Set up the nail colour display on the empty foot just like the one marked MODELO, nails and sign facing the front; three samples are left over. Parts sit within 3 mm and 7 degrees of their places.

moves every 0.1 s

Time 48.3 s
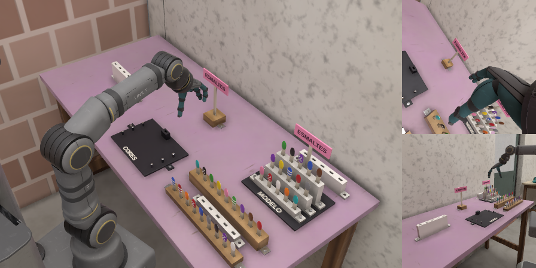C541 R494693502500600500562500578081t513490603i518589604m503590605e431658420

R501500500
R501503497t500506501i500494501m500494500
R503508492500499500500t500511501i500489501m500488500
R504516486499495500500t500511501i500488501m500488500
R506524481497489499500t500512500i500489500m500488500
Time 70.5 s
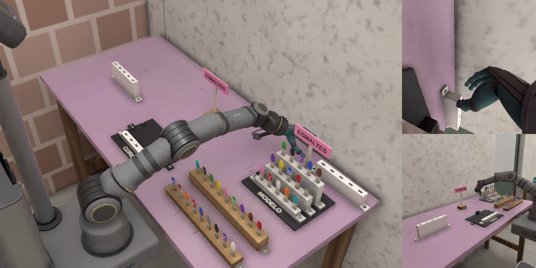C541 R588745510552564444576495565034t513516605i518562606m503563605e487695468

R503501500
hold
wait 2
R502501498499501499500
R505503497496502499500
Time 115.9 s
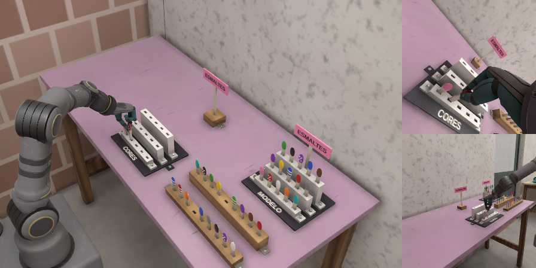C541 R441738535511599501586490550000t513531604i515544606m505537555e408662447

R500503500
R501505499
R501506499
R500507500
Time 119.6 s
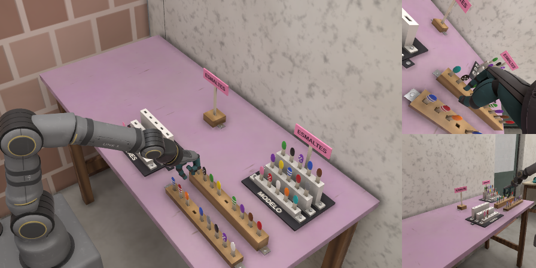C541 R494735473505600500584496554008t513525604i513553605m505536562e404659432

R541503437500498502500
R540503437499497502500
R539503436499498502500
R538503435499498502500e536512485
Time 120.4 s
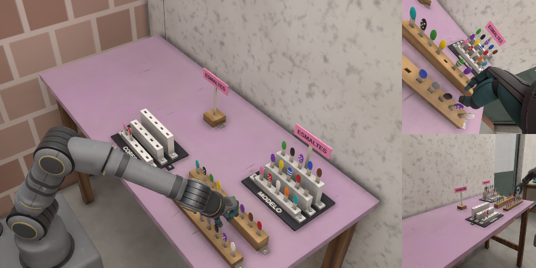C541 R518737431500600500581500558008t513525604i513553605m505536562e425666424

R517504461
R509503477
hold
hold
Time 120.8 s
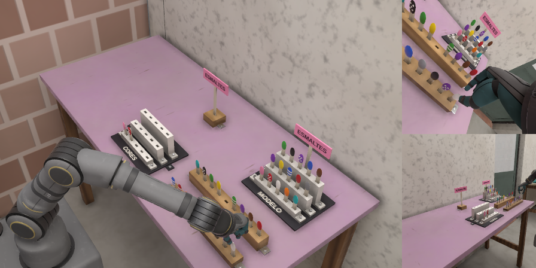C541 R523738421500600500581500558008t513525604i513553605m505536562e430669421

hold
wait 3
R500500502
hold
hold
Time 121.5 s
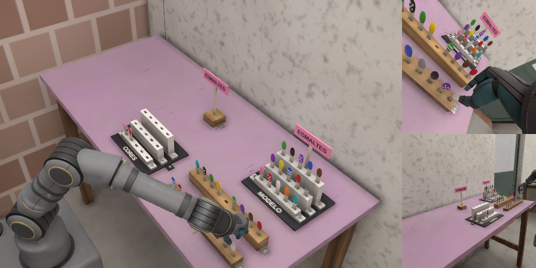C541 R523738421500600500581500558008t513525604i513553605m505536562e430669421

hold
hold
R500507500
R500515500500499500500t500502500i500497500
R500522500t500504500i500495500
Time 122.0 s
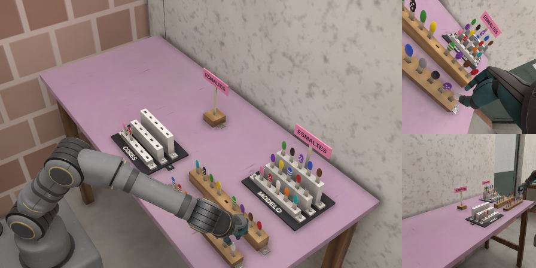C541 R523740421500600500581500558007t513525604i513553605m505536562e431669421

R500522500500498500500t500504500i501495500
R500516500t500504500i501494500
R500509500t500504500i501494500
Rt500504500i501494500
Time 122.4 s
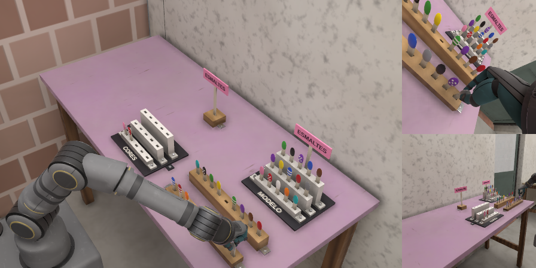C541 R523746421500600500580500560000t513530604i514547606m505536562e432671420

R500499501t500501500
R500492500t500504499i500495498m500500499
R498484501t501507497i501493497m500500497
R489475506t501508497i501495498
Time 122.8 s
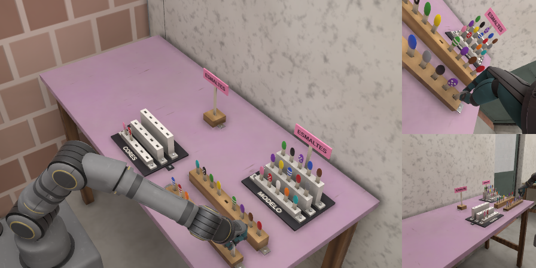C541 R522744421500600500580500560000t513529605i514543605m505536561e432670420

R476470512t501510497i501494498m500500497
R461469521m500500497
R451470529
R446473536500501500500
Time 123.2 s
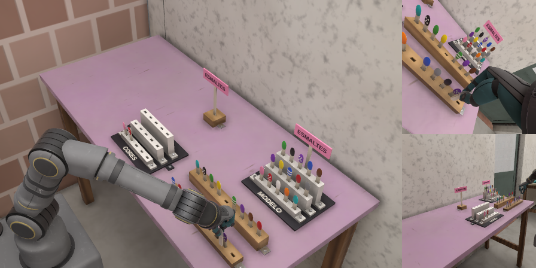C541 R512735427501600500580499560000t512529605i514542605m505536557e420663424

R444476540m500500497
R445479544
R446482546501501500500
R448486549
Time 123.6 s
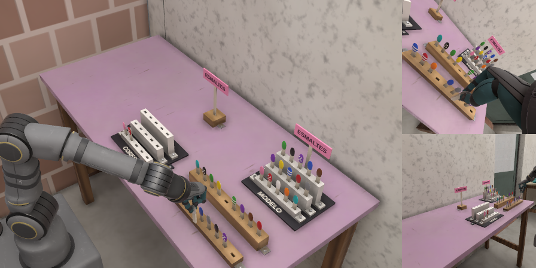C541 R495727440502600500581499559000t512529605i514542605m505536555e400658429

R449488551501501500500
R451491553501501500500
R453493555
R456496557501501500500
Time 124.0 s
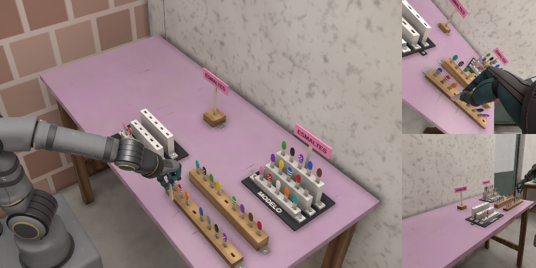C541 R478724457503600501582497557000t512529605i514542605m505536555e382659431

R458498558501501500500e462511508
R460500559501502500500
R461503561501502500500
R464505562e483507505
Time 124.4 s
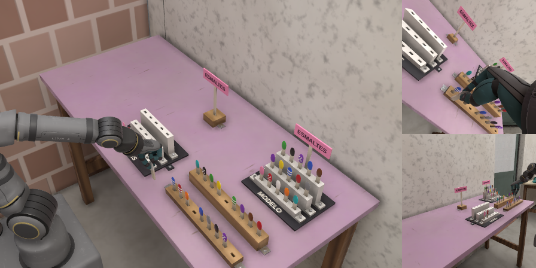C541 R465724476503600502583496556000t512529605i514542605m505536555e371663434

R466508563501501500500e492503503
R469510564501501499500t503510497i501495498m500501499e500500505
R472513565502501499500e504499513
R475516567
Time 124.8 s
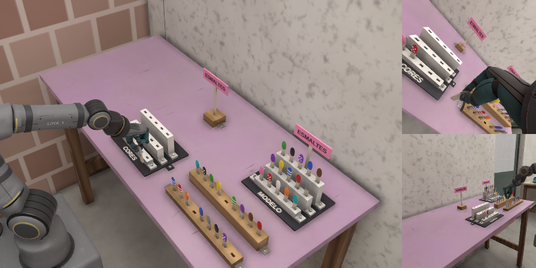C541 R454727497504600502584495555000t513529605i514542605m505537554e369663436

R478519567502501500500
R482521566
R486523562
R491522550
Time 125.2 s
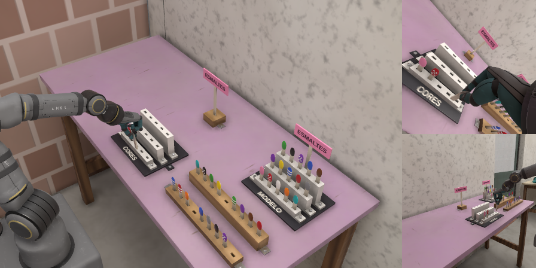C541 R447733518505600502584495554000t513529605i514542605m505537554e372664447

R495520535
R499513520
hold
hold
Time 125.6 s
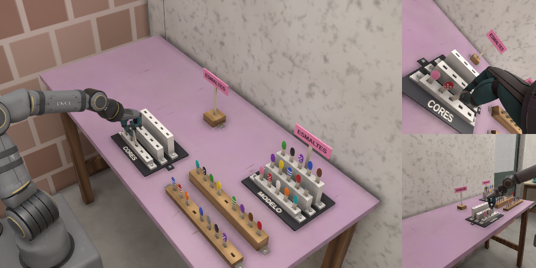C541 R446738528505600503584495554000t513529605i514542605m505537554e373667455

hold
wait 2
R501499499
R502498498
hold
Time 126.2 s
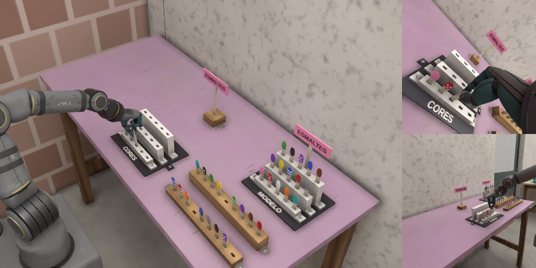C541 R446738528505600503584494554000t513529605i514542605m505537554e373667455

hold
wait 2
R502500500499501501500
R503500501497503504500
R503501501497503505500
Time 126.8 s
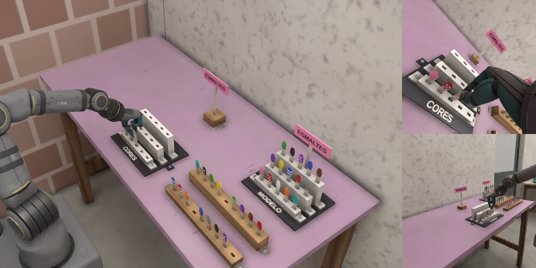C541 R446738527504600502585496553000t513529605i514542605m505537554e374667456

R503503501498503505500
R502505500
R502507499
R501508499500500500500
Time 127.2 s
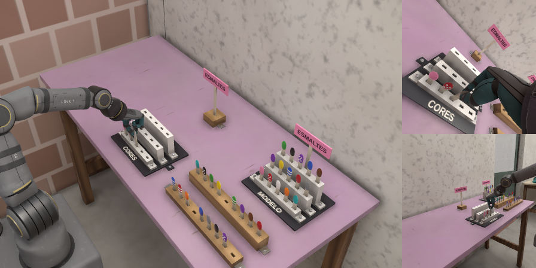C541 R447739528499600500586500551000t513529605i514542605m505537554e375667457

R501508499
R501507500
R501507500
R501507500
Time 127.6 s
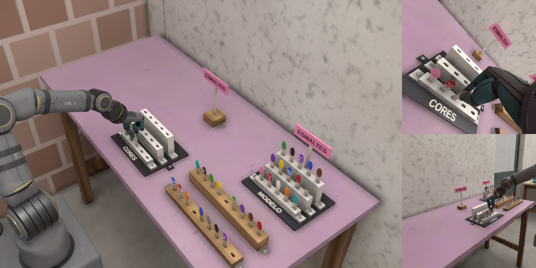C541 R447742528500600500586500551000t513529605i514542605m505537554e375668458

hold
hold
hold
R501499499t501510498i500496499
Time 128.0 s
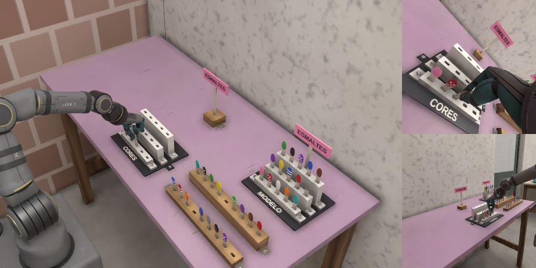C541 R447743528500600500586500551000t513529605i514542605m505537554e375668459

R501498499t500504499i500498500
Rt500499500i501500500
Ri501500500
Rt501498500i500501501
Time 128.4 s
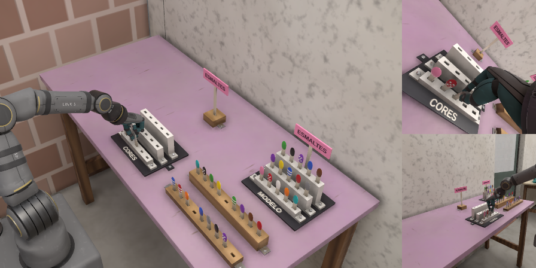C541 R447743528500600500586500551000t513528605i515543605m505537554e375668459

R501498500t501498500i499503501
R501492500t501497500i499505501
R502484499t500494500i498511500m500499504
R505476493t500496499m500500505
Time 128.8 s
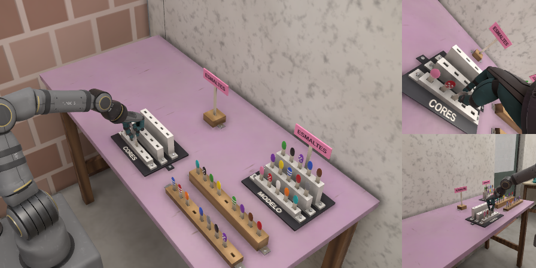C541 R447741528500600500586500551006t513524605i514548607m505537554e375667458

R511473485t499499500i499506499m500500505
R521480470t500502499m500500502
R531491457500499500500m500500502
R538501447499498500500t500502500m500500502
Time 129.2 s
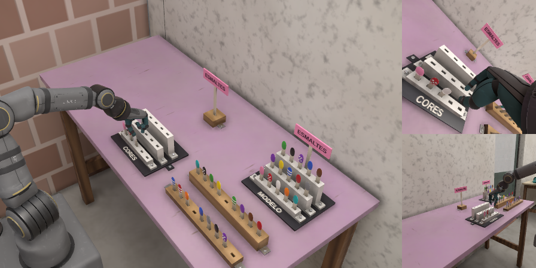C541 R452734520500600501586500551009t513524604i513554606m505537559e378664451

R541506442
R541507441499497500500m500500502
R541508441500497500500
R541508441500497500500
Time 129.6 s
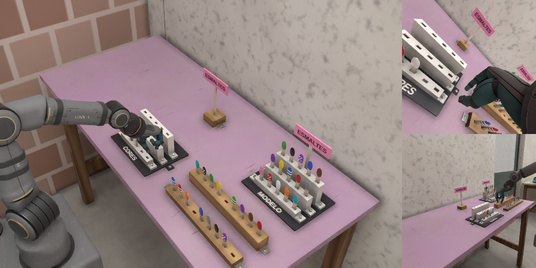C541 R465736502500600500584500554008t513525605i513554606m505537562e387659441

R542507441500497500500m500500501
R543505441499497500500
R542503441499497500500
R542501441
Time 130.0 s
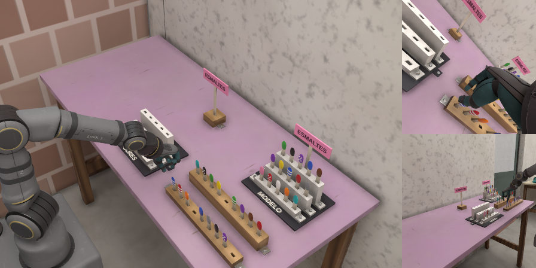C541 R478738483499600500582500557008t513525605i513554606m505537562e395658435

R540500444500498499500
R533500454
R524501467
R514501481
